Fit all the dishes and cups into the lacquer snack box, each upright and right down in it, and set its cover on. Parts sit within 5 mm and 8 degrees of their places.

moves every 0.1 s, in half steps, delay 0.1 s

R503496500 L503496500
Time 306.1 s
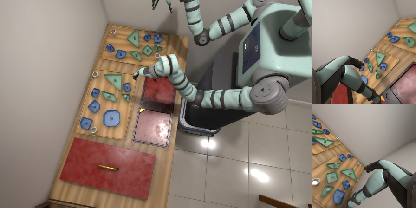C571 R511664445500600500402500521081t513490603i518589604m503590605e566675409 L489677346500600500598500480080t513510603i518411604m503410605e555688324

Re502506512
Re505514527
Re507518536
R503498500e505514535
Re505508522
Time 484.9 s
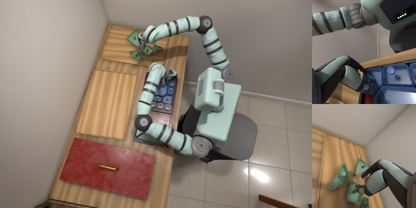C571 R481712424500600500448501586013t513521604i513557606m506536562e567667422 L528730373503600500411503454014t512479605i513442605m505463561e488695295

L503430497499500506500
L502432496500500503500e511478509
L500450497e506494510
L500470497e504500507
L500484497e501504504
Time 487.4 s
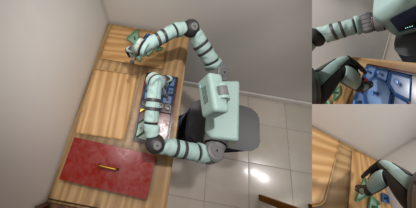C571 R466713404500600500430501571013t513521604i513557606m506536562e551669419 L517712350500600500440500420014t512479605i513442605m505463562e501687263

R521538581501500502500 L454496413500438500500
R520548577 L453496412500436500500
R517548564 L454496413500436500500
R511534541 L454496413499436498500e539480403
R507518520 L451498413499436498500
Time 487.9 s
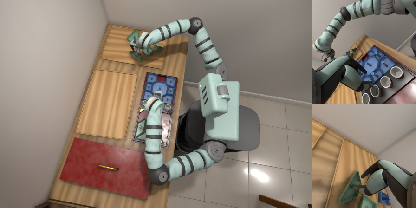C571 R470726423500600500430500571013t513521604i513557606m506536562e558677430 L502712324500600501504501400014t512479605i513442605m505463562e508683231

R505506506 L451496413498436501500
L453496412498436501500
L453496412500436500500
R502496499500498500500 L452498415498436501500
L452498415497436500500
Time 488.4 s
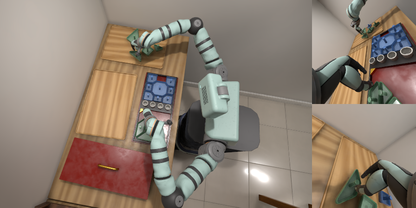C571 R470727423500600500429500571013t513521604i513557606m506536562e559678431 L489712302500600501557501418014t512479605i513442605m505463562e521680212

L452496415499434498500
L452496415498434501500
L454496416498436501500
L457496424497442500500
L463498434497450500500
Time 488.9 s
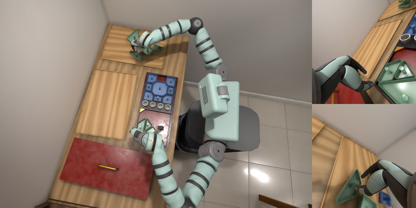C571 R470727423500600500429500570013t513521604i513557606m506536562e559678431 L476712279501600501594500465014t512479605i513442605m505463562e529681203

L474496456498466501500
L488496479498482501500
L496496493
hold
hold
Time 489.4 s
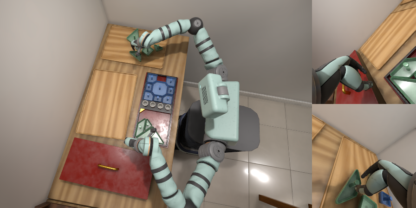C571 R470727423500600500429500570013t513521604i513557606m506536562e559678431 L472712272500600500598500481014t512479605i513442605m505463562e530681202

L503498500
hold
R502498499
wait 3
R504506499
R503514500t500502500i500498500
R503520500t500504500i500494499
R502522499t500502500i500496499
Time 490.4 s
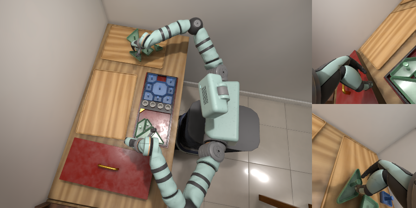C571 R470729423500600500429500570012t513522604i513557606m506536562e559679431 L472712272500600500598500481014t512479605i513442605m505463562e530681202

R502518499t500504500i501494500
R503510500t500504500
R503504500t500504500i500496500
Rt500504500i500499500
Rt500501500i500499500
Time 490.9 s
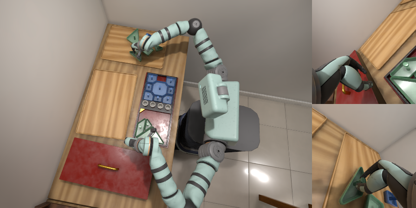C571 R470733423500600500429500570004t513527604i513550606m506536562e558680431 L472712272500600500598500481014t512479605i513442605m505463562e530681202

Rt500503499i501495499
R503496500t500506498i501491497m500500497
R503486500i501492497e494492492
R503470497t500507498 Le498494504
R505448491501498502500t501507498i501494498m500500497
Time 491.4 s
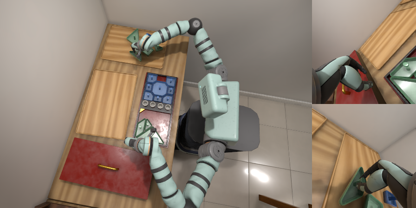C571 R470731423500600500429500570002t513528604i513548605m506537559e559678431 L472712272500600500598500481014t512479605i513442605m505463562e531680203

R505434481501494502500
R508442454500484500500m500500497
R512460427500474500500
R517478411500468500500
R516490401499466498500i501493498m500501498
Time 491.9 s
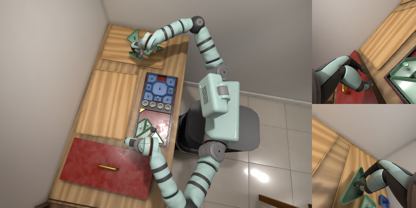C571 R473719405499600501416499554002t513528604i513549605m506537556e560674429 L472712272500600500598500481014t512479605i513442605m505463562e531680203

R518496397499464498500
R519498395500462500500
R518496397500462500500e478488477
R518496397499462498500
R517496395497462500500
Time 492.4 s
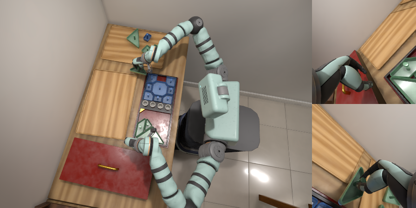C571 R477719380500600501403500524003t513528604i513548605m506538554e556671424 L472712272500600500598500481014t512479605i513442605m505463562e531680203

R517498395498462501500
R518498397500464500500
R518498397499464498500
R518496397497462500500
R519496398498462501500
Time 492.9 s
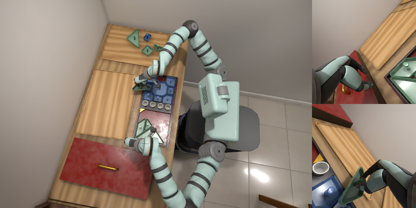C571 R481719350500600501401500489003t513528604i513548605m506538554e547670415 L472712272500600500598500481014t512479605i513442605m505463562e531680203

R518498399498462501500 L503496500
R516498398497462500500e461504450
R516498401499464498500
R517500408498468501500
R514514429498476501500
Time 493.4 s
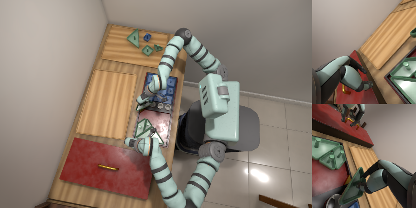C571 R485719323500600501410500456003t513528604i513548605m506538554e537670401 L472712272500600500598500481014t512479605i513442605m505463562e531680203

R510528455497482500500
R505528481
R502518496
R504508502
R504500502
